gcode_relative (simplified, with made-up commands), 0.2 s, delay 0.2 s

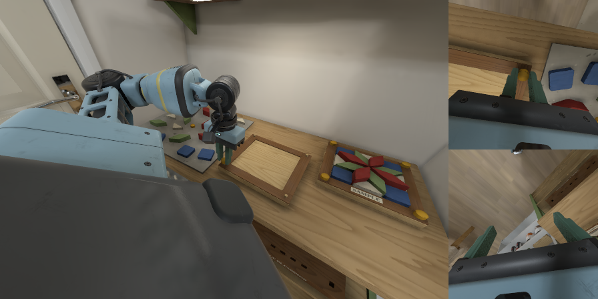R 411 -132 1062, 0 0 -100, 0 100 0, 110. L 317 421 871, 1 0 -100, -51 86 0, 21. Base. Head 68 39. Camera 181 80 1204, 29 72 -63, 93 -37 0

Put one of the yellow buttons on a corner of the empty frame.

T2 G91 G1 X-0.1 Y0.1 Z-2.7 A0.0 B0.0 C0.0 S0.1
